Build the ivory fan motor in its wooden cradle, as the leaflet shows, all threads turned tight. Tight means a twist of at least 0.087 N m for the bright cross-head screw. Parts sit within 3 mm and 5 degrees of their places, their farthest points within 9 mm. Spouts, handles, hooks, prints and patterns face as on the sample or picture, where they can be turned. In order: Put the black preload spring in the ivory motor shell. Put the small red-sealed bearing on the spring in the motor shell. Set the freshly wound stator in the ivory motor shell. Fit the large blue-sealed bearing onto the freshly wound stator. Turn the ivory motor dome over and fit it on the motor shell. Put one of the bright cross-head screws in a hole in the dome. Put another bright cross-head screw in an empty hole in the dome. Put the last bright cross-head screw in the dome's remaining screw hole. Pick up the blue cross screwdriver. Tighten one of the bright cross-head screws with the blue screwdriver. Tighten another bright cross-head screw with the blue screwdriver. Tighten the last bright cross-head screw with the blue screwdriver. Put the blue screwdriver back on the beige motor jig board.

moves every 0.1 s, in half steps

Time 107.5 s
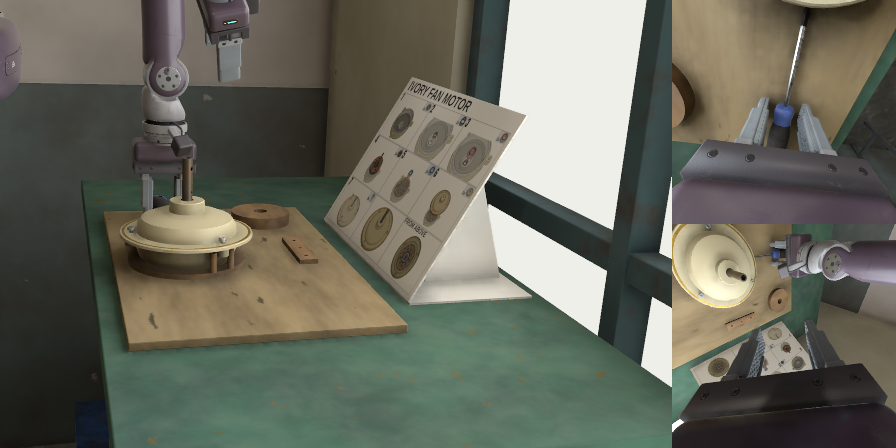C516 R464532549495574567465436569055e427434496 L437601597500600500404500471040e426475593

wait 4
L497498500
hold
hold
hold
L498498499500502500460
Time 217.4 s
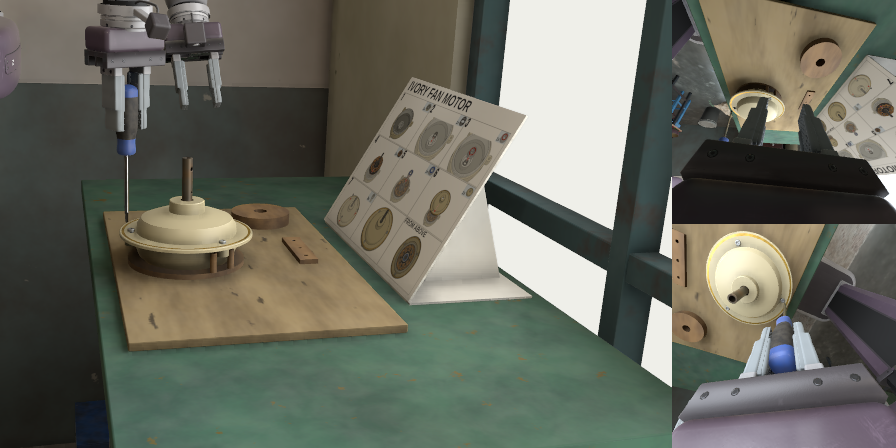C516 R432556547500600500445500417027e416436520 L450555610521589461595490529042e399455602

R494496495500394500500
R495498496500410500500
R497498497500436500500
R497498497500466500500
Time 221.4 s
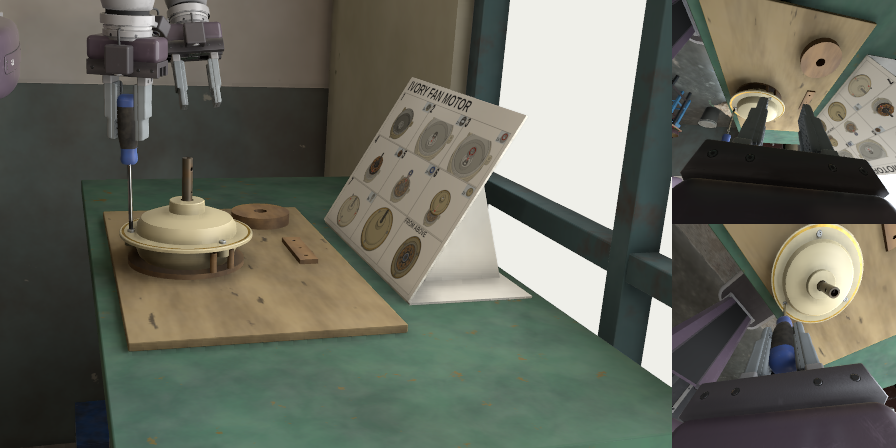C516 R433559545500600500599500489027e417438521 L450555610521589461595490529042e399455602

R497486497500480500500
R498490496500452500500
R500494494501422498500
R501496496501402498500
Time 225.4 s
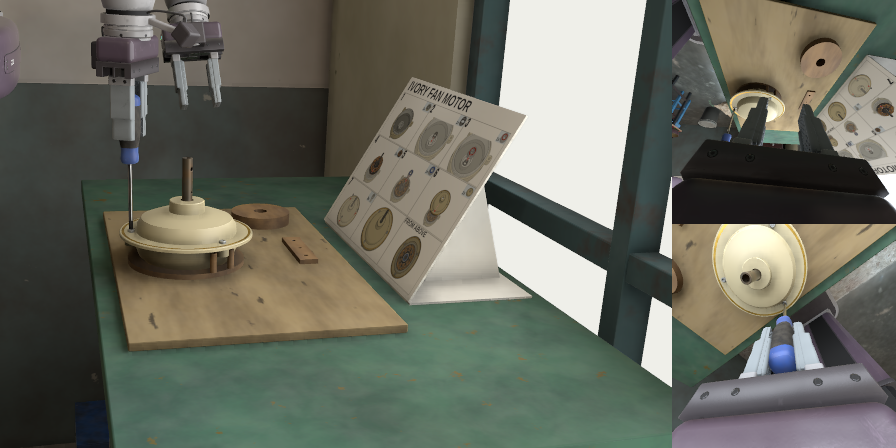C516 R433559547500600500472500404027e417438521 L450555610521589461595490529042e399455602

R503502497500618500500
R503502497500620500500
R501502496500620500500
R501502496500620500500
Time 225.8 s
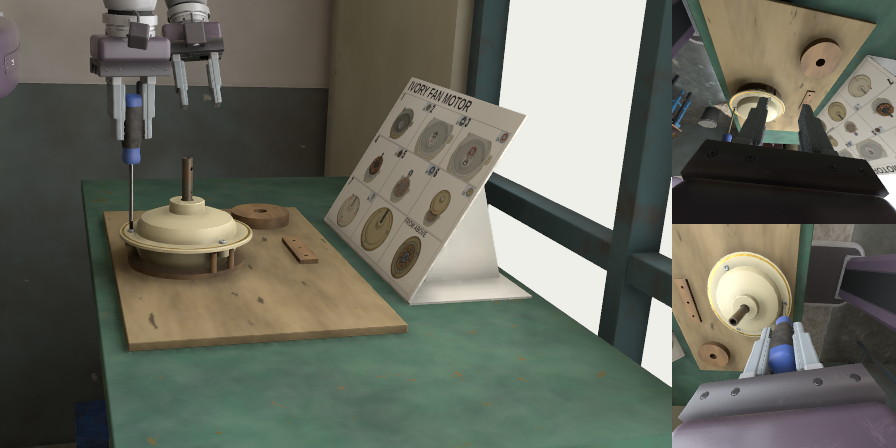C516 R434559547500600500408500460027e418438521 L450555610521589461595490529042e399455602

R501502493502622501500
R501502493502622501500
R500502494500622500500
R498502496499620502500
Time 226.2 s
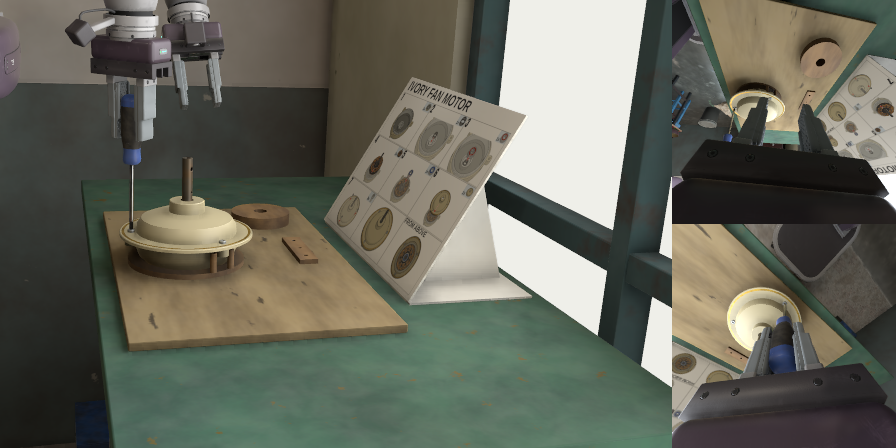C516 R435559546500600500411500546027e418438521 L450555610521589461595490529042e399455602

R497502495499620502500
R497502495502622501500
R497502495502620501500
R495502496502622501500
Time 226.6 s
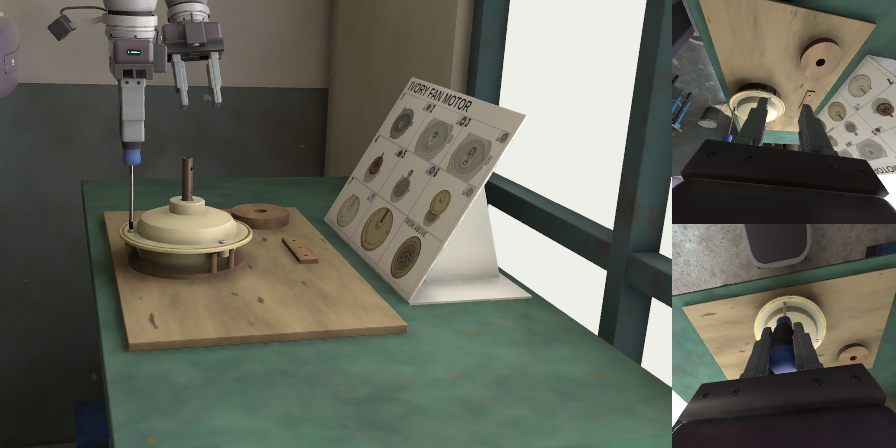C516 R434559545500600500480500598027e418438521 L450555610521589461595490529042e399455602

R494502498502622501500
R494502498502620501500
R496502499502620501500
R496502499502620501500
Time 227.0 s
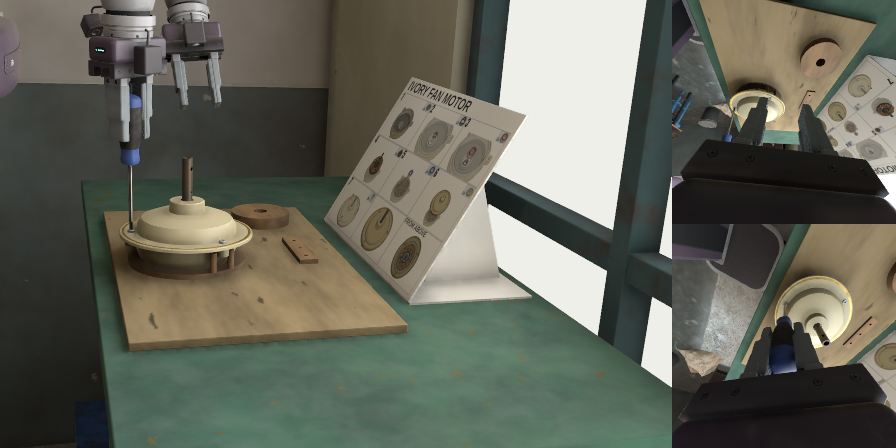C516 R434559545500600499564500577027e418438521 L450555610521589461595490529042e399455602

R496502499502622501500
R496502499503618500500
R496502499503596500500
R498502499502568501500
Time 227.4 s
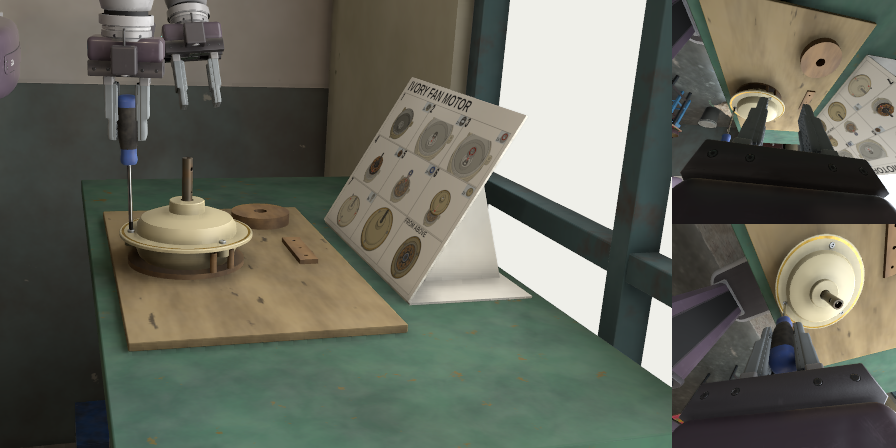C516 R433559545500600500600500506027e417438521 L450555610521589461595490529042e399455602

R498494499502538501500
R498488499500512500500
R497486497500480500500
R497490495500452500500
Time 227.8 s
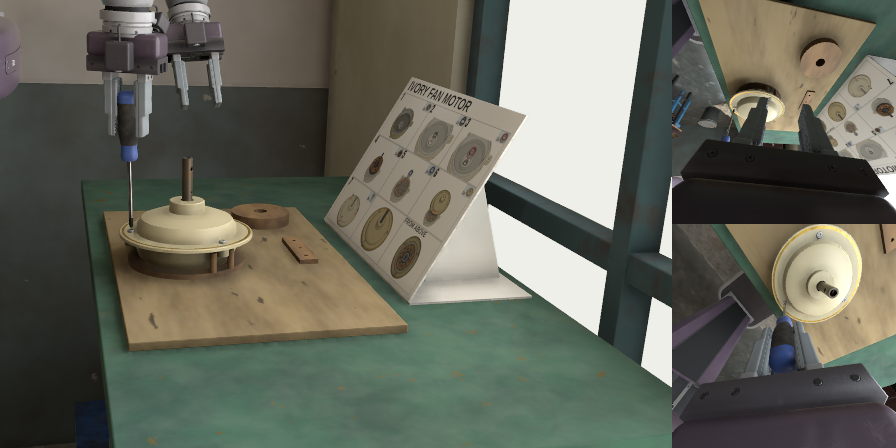C516 R433558545500600500600500496027e417437520 L450555610521589461595490529042e399455602

R500494494501422498500
R503498497501402498500
R501498498500392500500
R500498497500390500500
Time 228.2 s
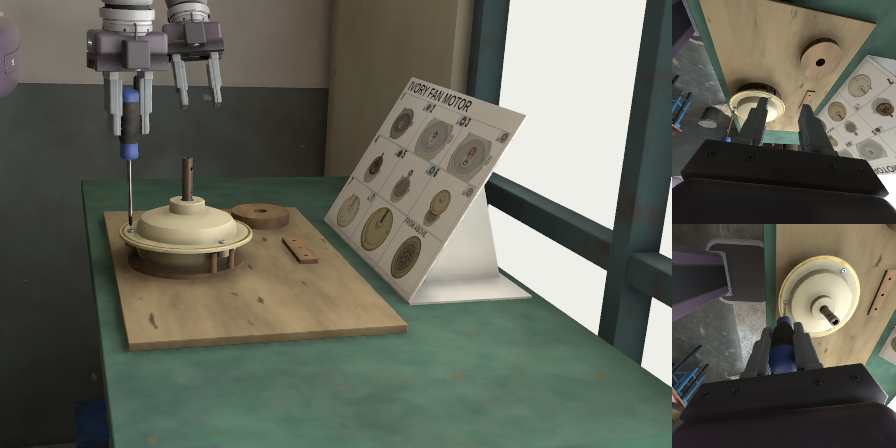C516 R434557545500600500581500559027e417436520 L450555610521589461595490529042e399455602

R500498497500390500500
R500498500498388499500
R500496500500388497500
R498496499500388500500
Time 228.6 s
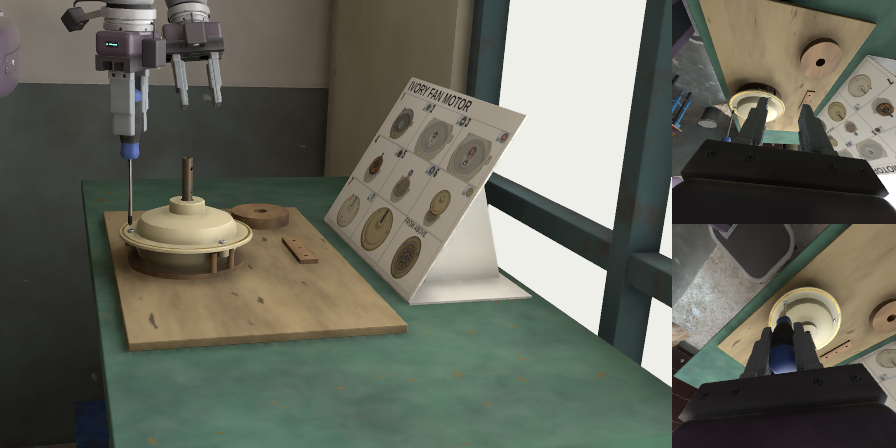C516 R434557545500600500511500599027e417436520 L450555610521589461595490529042e399455602

R498498499500390500500
R499498502500390500500
R497498500500388500500
R497498500500388500500
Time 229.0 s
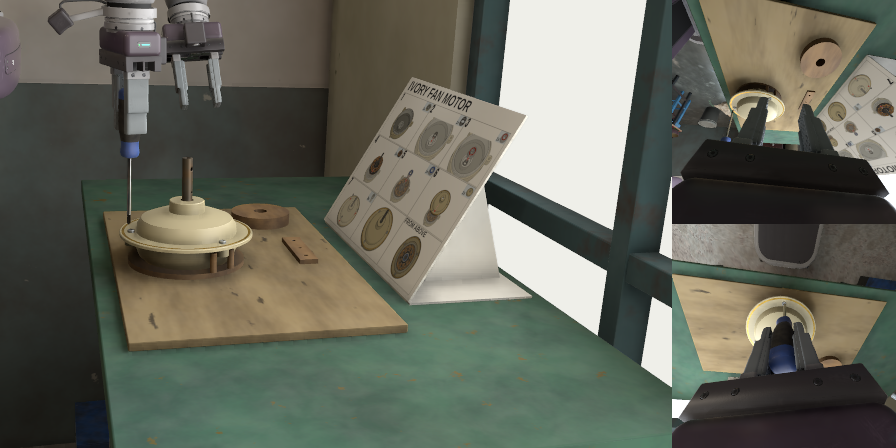C516 R434557546500600500435500576027e417436520 L450555610521589461595490529042e399455602

R497498500501388498500
R497498500501388498500
R494496500498388499500
R494496500498388499500
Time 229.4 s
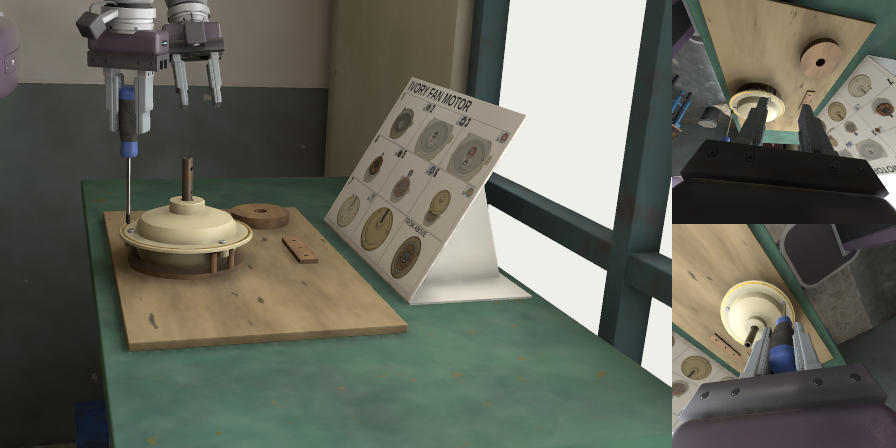C516 R433557546500600500400500503027e416436520 L450555610521589461595490529042e399455602

R494498498500390500500
R494498498501390498500
R494498498501390498500
R494498498500388500500
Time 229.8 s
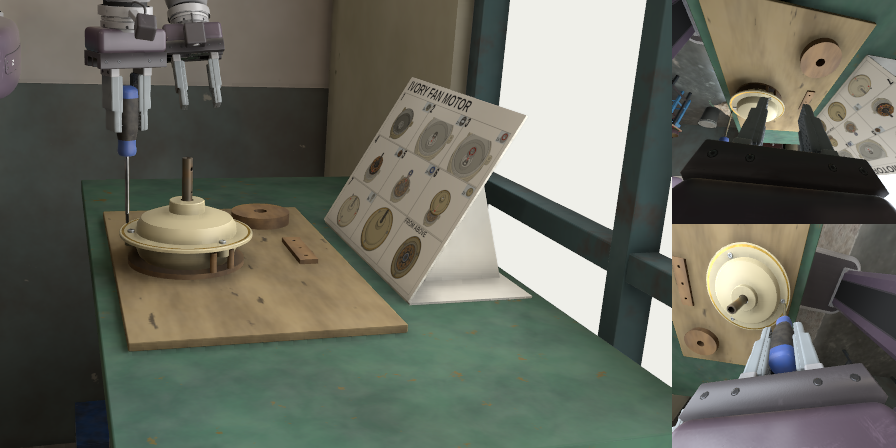C516 R433557547500600500430500429027e416436520 L450555610521589461595490529042e399455602

R493498496500388500500
R494496498501392498500
R495498496501412498500
R497498495500436500500
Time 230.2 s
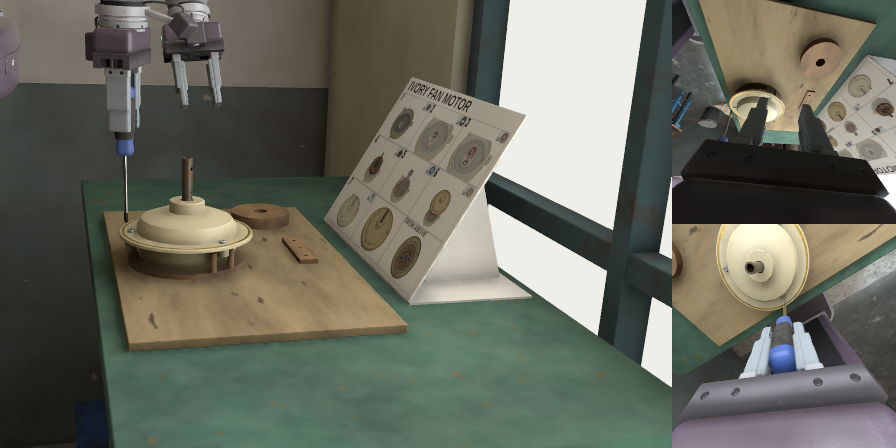C516 R432556546500600500498500400027e415436520 L450555610521589461595490529042e399455602

R498498496500466500500
R498498499500488500500
hold
hold
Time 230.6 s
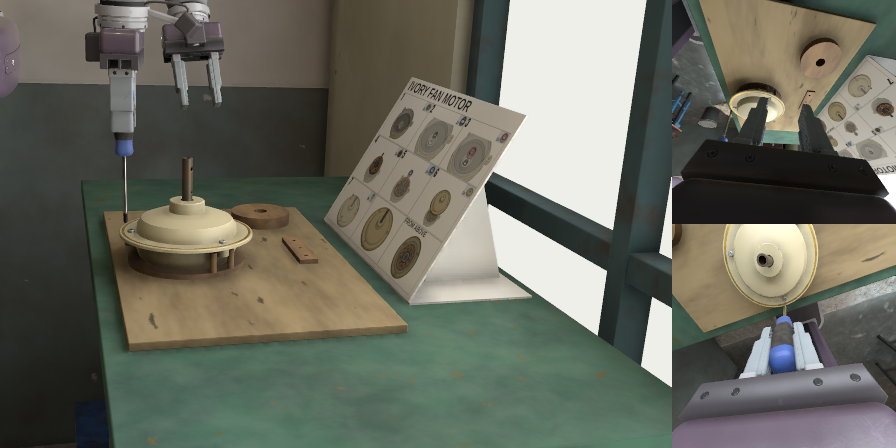C516 R432556546500600500514500401027e415436520 L450555610521589461595490529042e399455602

R504502498500502500500
R510508498500504500500
R507512498501506498500
R501512498501512498500
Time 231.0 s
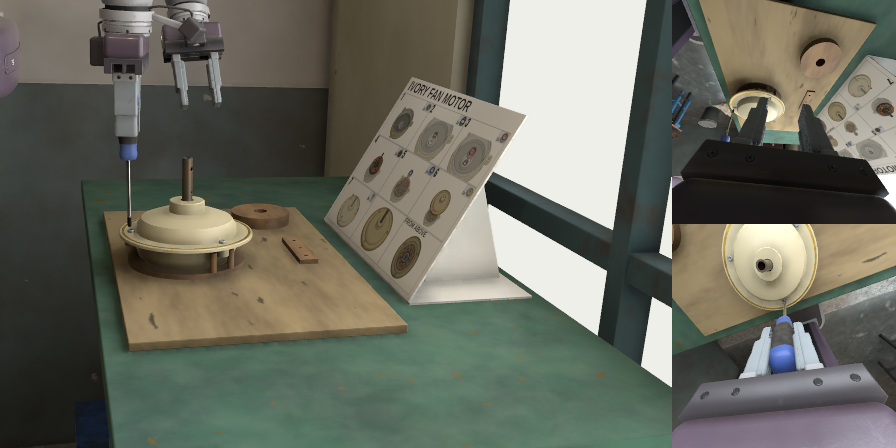C516 R433558546500600500511500401027e417437521 L450555610521589461595490529042e399455602

R500508497500530500500
R500504497500552500500
R500502500500582500500
R501502498500608500500
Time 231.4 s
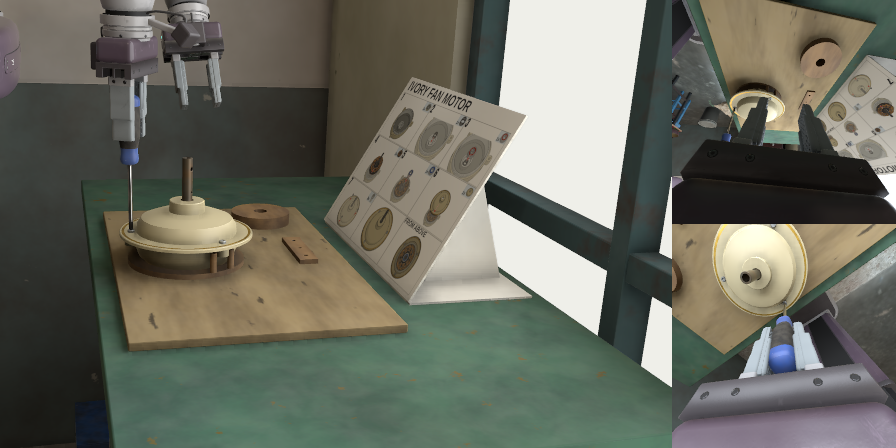C516 R433559547500600500474500404027e417438522 L450555610521589461595490529042e399455602

R503502497502620501500
R503502497502622501500
R503502497500622500500
R501502496500622500500
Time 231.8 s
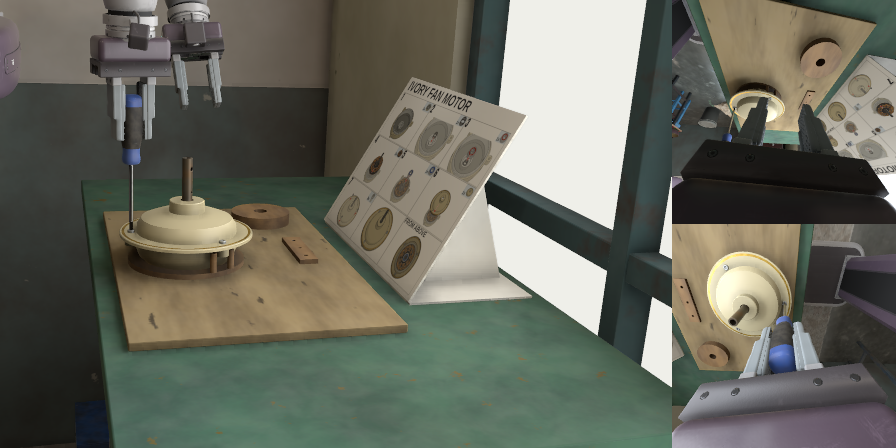C516 R434559546500600500408500460027e418438522 L450555610521589461595490529042e399455602

R500502494500622500500
R500502494500620500500
R500502494502620501500
R500502494502620501500
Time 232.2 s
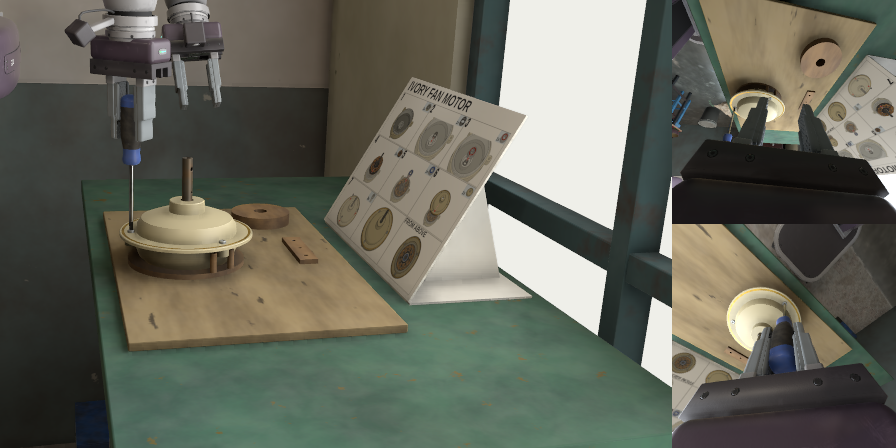C516 R434559546500600500411500546027e418438521 L450555610521589461595490529042e399455602

R498502493500622503500
R498498499500490500500
hold
hold
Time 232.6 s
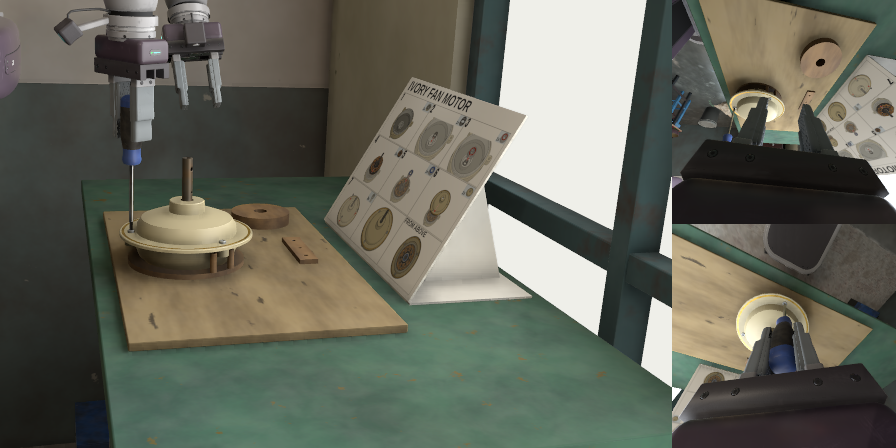C516 R435559546500600500421500561027e418438521 L450555610521589461595490529042e399455602

hold
hold
R500500497500506500500
R500502497500512500500
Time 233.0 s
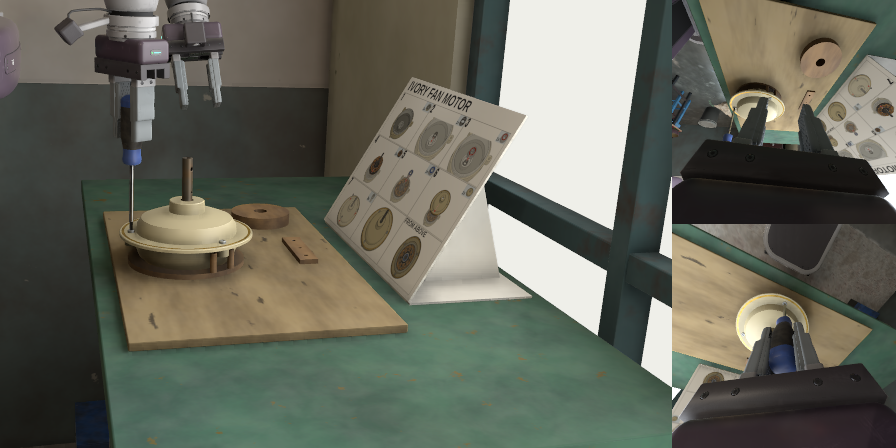C516 R435559546500600500422500563027e418438521 L450555610521589461595490529042e399455602

R500502497500522500500
R500502497501528498500
R498502496501524498500
R500502497500518500500
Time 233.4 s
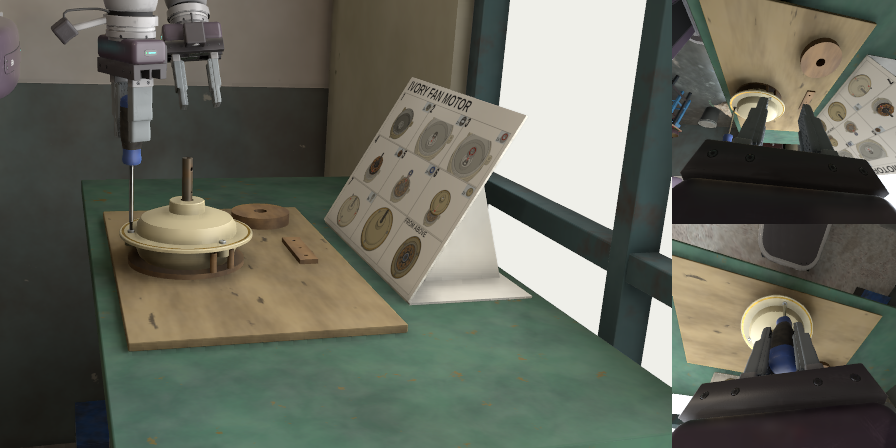C516 R435559546500600500433500574027e418438521 L450555610521589461595490529042e399455602

R500502497500512500500
hold
hold
R498498499501490498500
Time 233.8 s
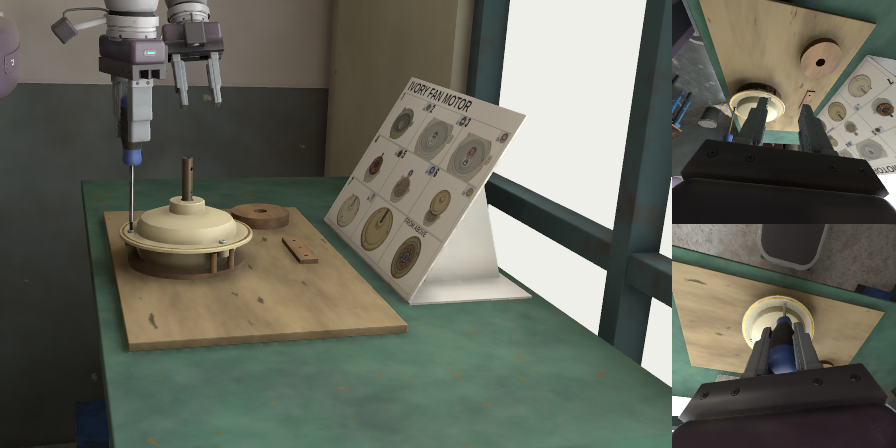C516 R435559546500600500435500576027e418438521 L450555610521589461595490529042e399455602

R498490499501480498500
R500474506506488500500
R503460515514502502500
R514448541532516506500
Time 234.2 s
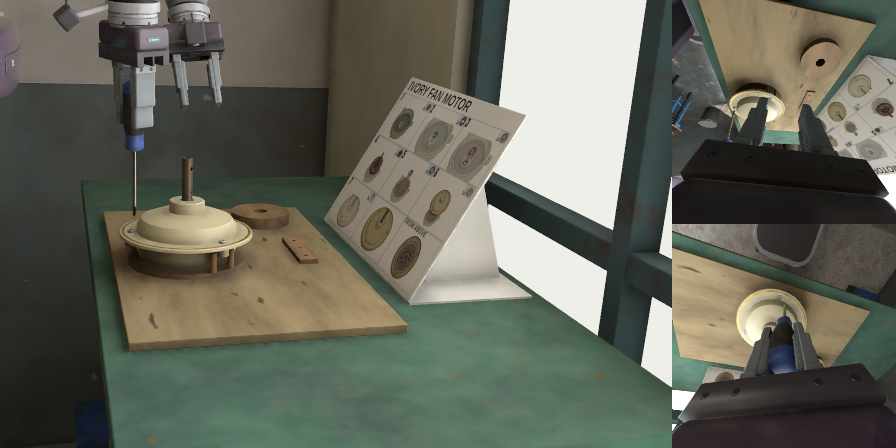C516 R435554549499600508431494572027e417435518 L450555610521589461595490529042e399455602

R533448566545526509500 L500498494500500500504
R559474572553530512500 L505494478495500496500
R580502569556530514500 L512490458488502492500
R591522554555528516500 L523486430480504486500
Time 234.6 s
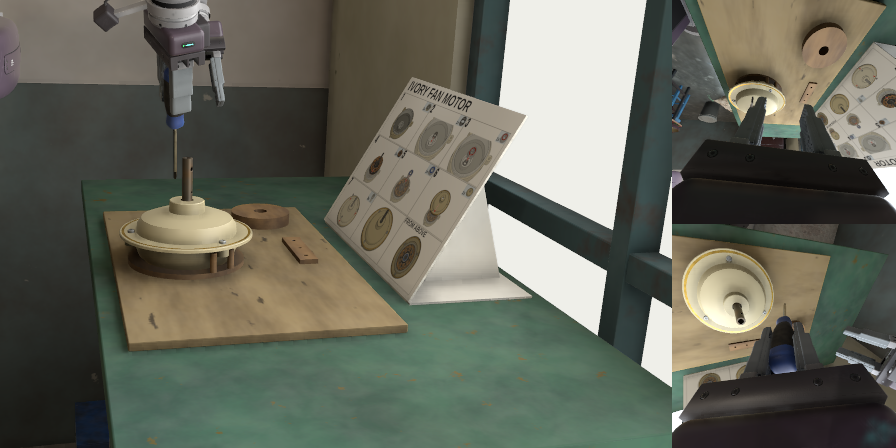C516 R449551563495590543450460577027e420440510 L452553604524586455595488529046e399455601

R589526534552526516500 L529482408475504483500
R573518513542522512500 L532480401473504482500
R552510500530516508500 L531478403472504481500e516504485
R525502495516508503500e513522490 L521482423476504485500e522496495
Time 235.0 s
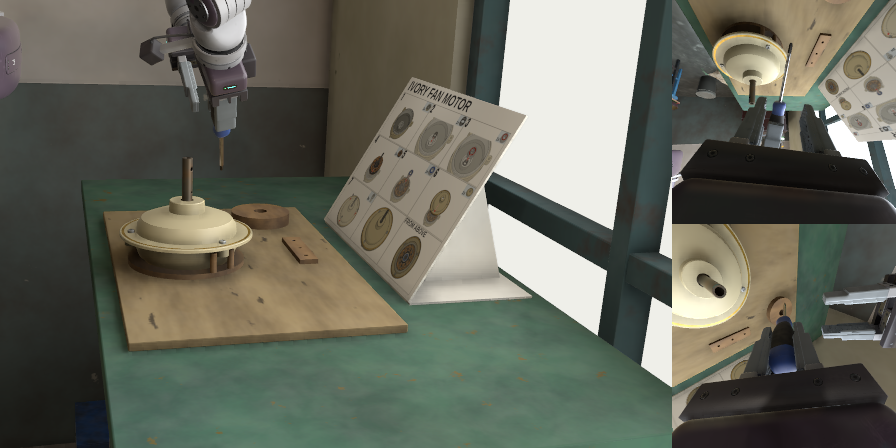C516 R462555566495575566465437569027e430454507 L459550584532573439594482529046e401456597

R507500498e502512494 L513488448484502488500
L507492474
R496500499 L499496492497500497500
hold
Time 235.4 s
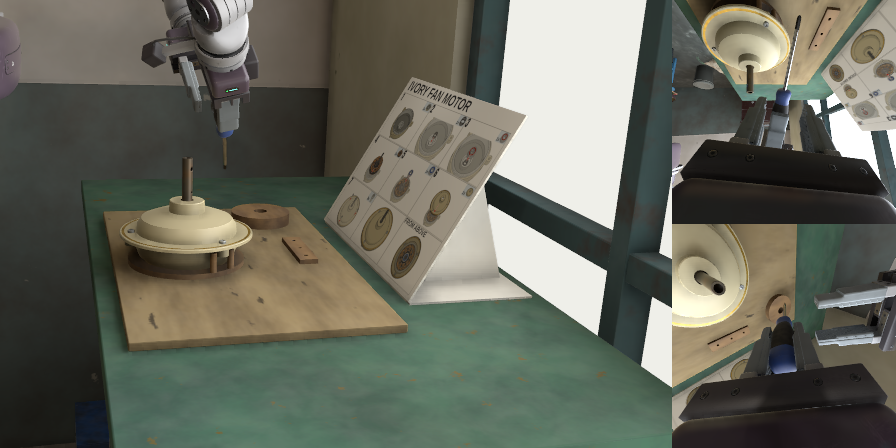C516 R463555566496574567465436569027e430456506 L460549579535568436594480529046e402456596

Le515494510
Re500500500 Le513492509
hold
hold
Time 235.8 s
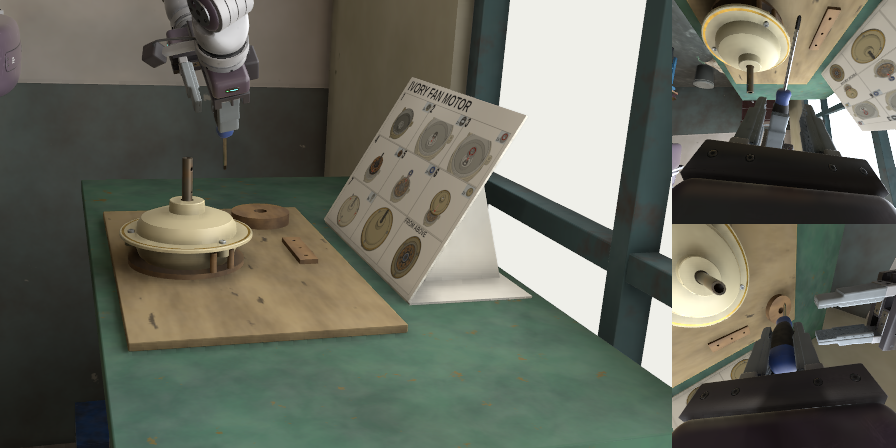C516 R463555566495574567465436569027e430456506 L460549579534568435594480529046e404455597

L498498499500500500500
hold
hold
R497498500
hold
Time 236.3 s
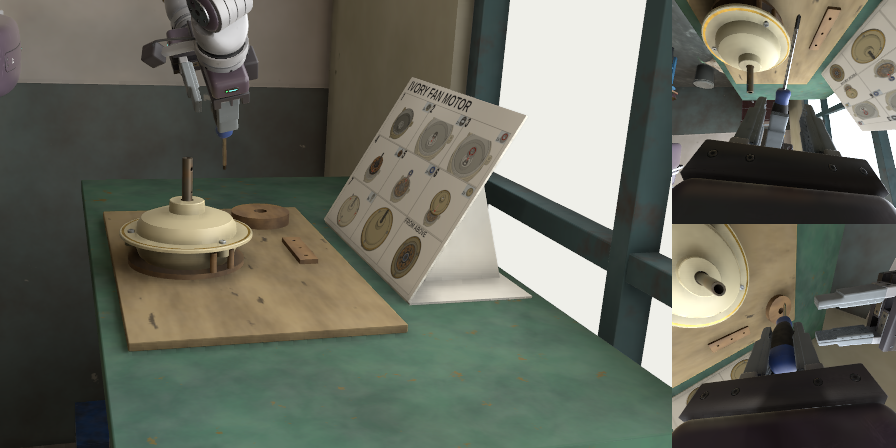C516 R463555566496574567465436569027e430456506 L460549580534568435594480529046e404455597

hold
hold
L503512487
L509524474
L514534465497500500500
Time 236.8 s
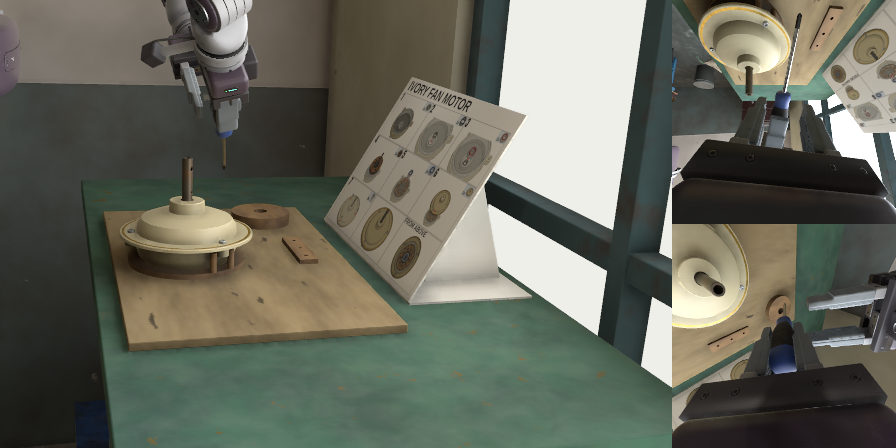C516 R462555566496574567465436569027e430456506 L461551577534568435594480529046e406457596

R498498499502500501500 L517536462
L513528469
L507518480
L502508489
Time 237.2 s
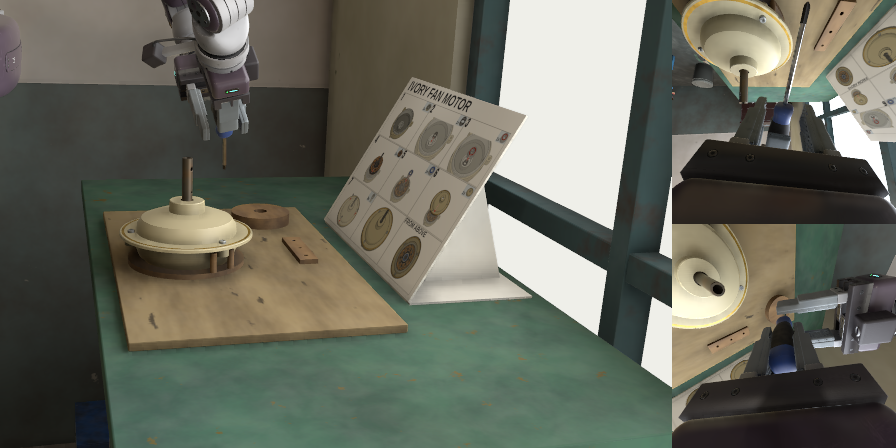C516 R463555566495574567465436568027e430456506 L465558571534567434594481529046e410462594

hold
hold
L497498500501500498460
L498498499500500500460
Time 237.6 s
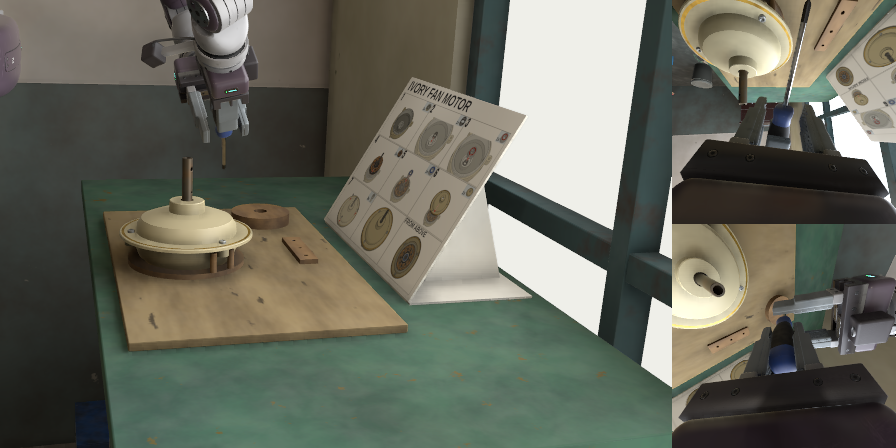C516 R462555566495574567465436568027e430456506 L465558570535567434594480529040e410462594

L498498499500500500460
L500498500
hold
hold
R497498497500500500528
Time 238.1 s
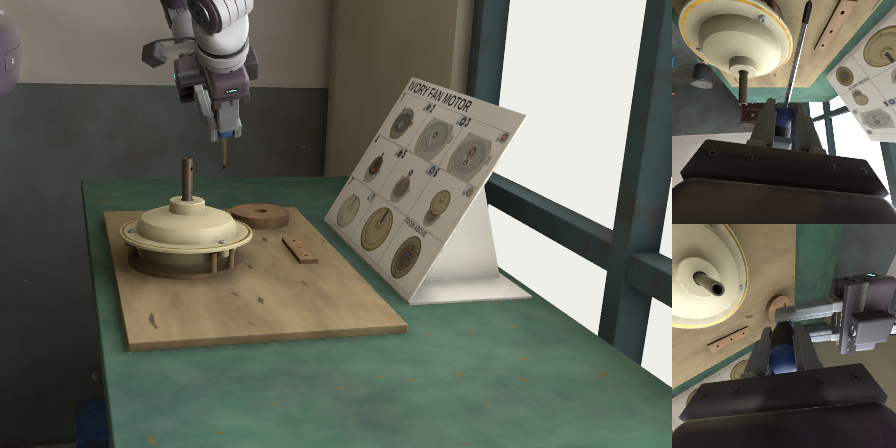C516 R463555567495574567465436568027e430456506 L465558570534567434594480529024e410462594

hold
hold
hold
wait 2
R499490492
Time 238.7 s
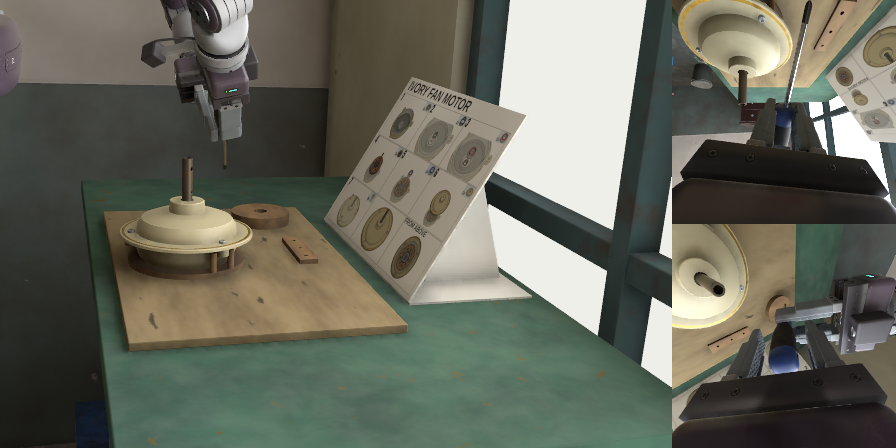C516 R462555566495574567465436568055e430456506 L465558570534567434594480529024e410462594

R500476479
R503460463
R504446446
R509448431
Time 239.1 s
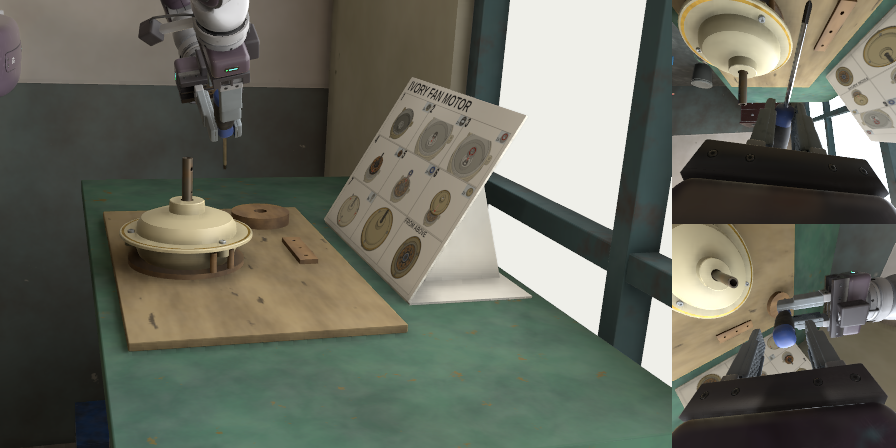C516 R464546557496574567465436568055e427450501 L465558570534567434594480529024e410462594

R515462421
R521478418497498500500 L496500502502496507500
R523492415 L491500508503488515500
R522498422 L484502515505476528500
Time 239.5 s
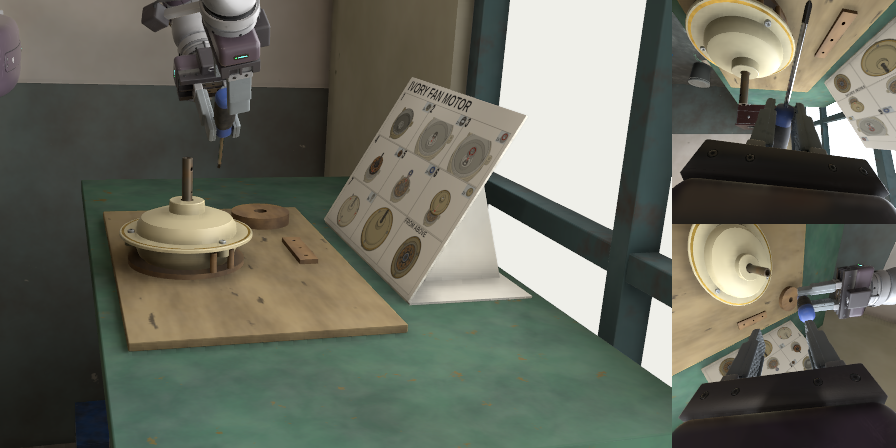C516 R468542540495574567465436568055e427445492 L464559572533571437593487535024e410461594

R517500438 L475504523508462543500
R510500461 L470506529507452551500
L467508532505448552500
R500500497 L466510534504444551500
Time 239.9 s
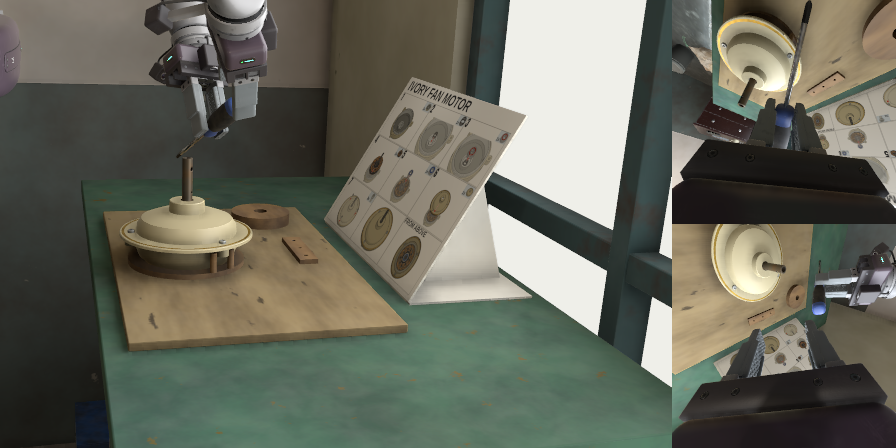C516 R470542533495574567465436568055e429446488 L458560578525583451574516565024e410455593

L466512534504442548500
L465514531502438544500
L467516529503436542500
L467518529505436541500
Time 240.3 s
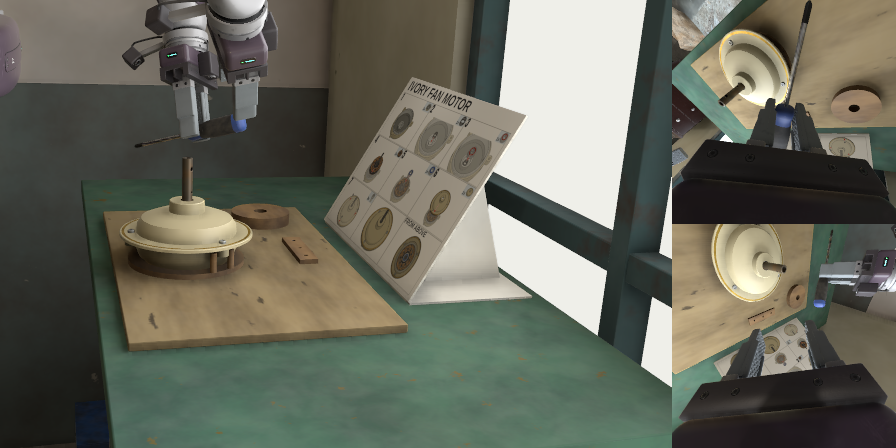C516 R470542533495574567465436568055e429446488 L451564585517591462529533590024e411451594

L468520528504434538500
L471524528506434536500
L471526528505434534500
L474528525508432531500
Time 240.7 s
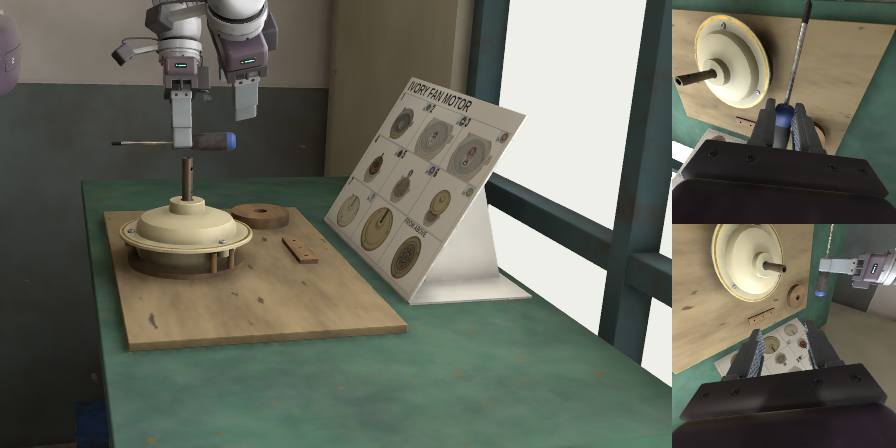C516 R470542533495574567465436569055e429446488 L445570591509595471474530592024e415451597

L473530522509430529500
L475530520509430529500
L477532520511430528500
L479534519510430525500
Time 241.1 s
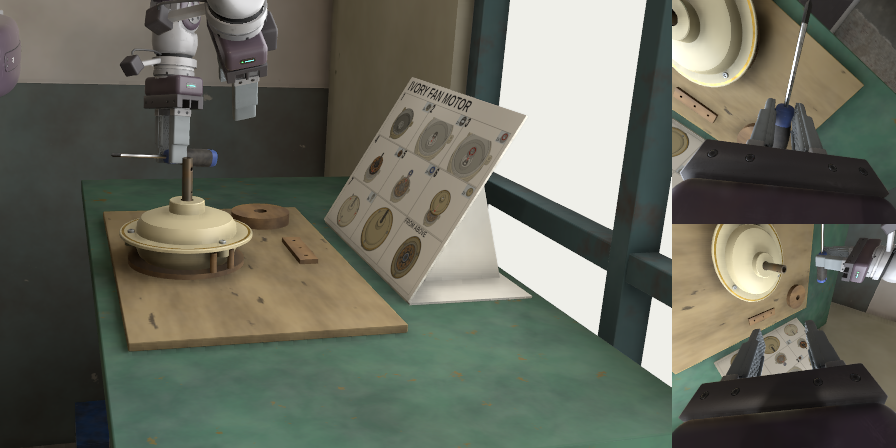C516 R470542533495574567465436569055e429446488 L440577596501598480427514567024e421454599

L480536517513428522500
L481538516514428520500
L483538514516428519500
L487538512515426513500
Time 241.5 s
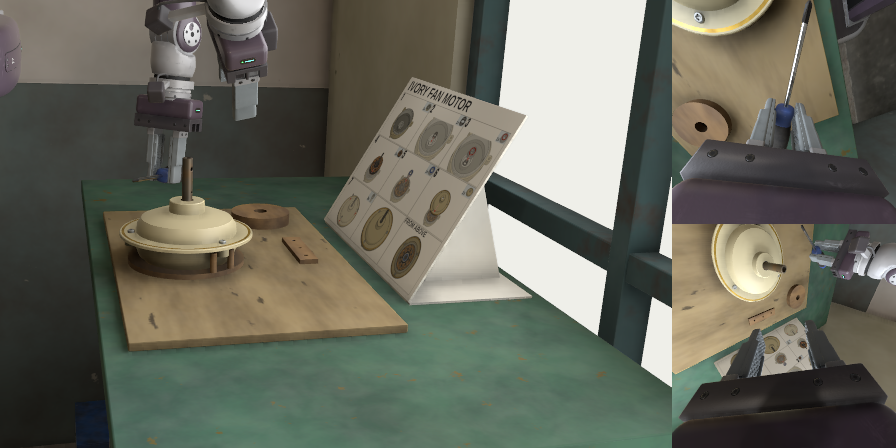C516 R470542533495574567465436569055e429446488 L437585599495599489402497520024e428460601

L491538511517426504500
Re518484500 L492542509517434499500
L493546508515446495500
L497542497512464495500
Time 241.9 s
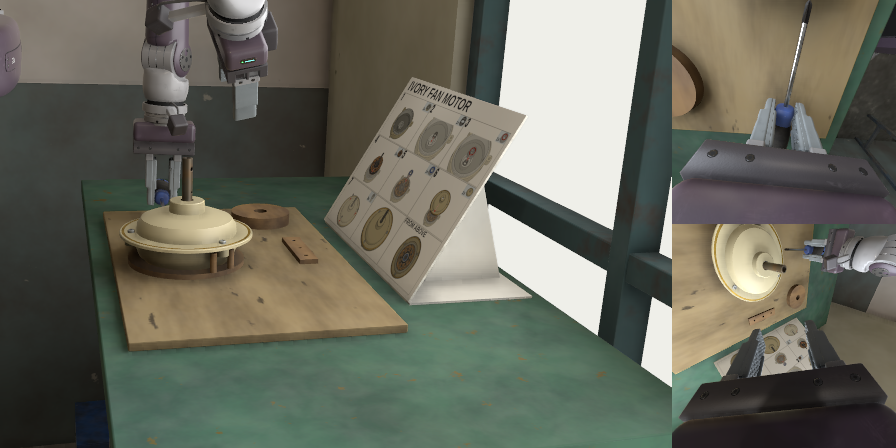C516 R470542533495574567465436568055e431444489 L436596601499600499403498475024e429468599

L504532480
L509522474
R498498499 L506516481
L502510491498500499514
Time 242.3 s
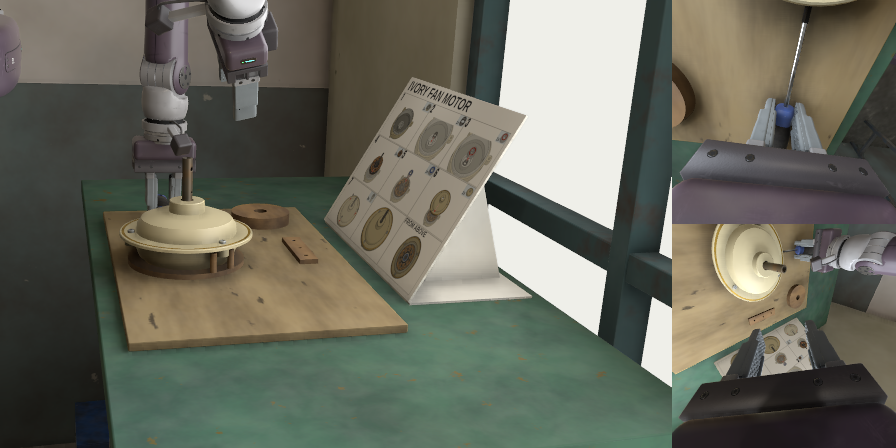C516 R470542533495574567465436568055e431444489 L437601597499600500404500472024e429474594

hold
hold
hold
hold
hold
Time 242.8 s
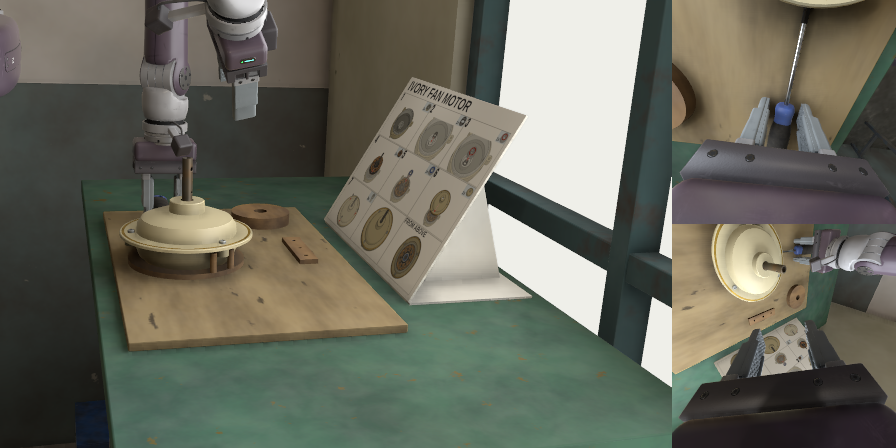C516 R470542533495574567465436568055e431444489 L438601597500600500404500471038e429475594

L497488500
L497468500
L500444500
L498424499
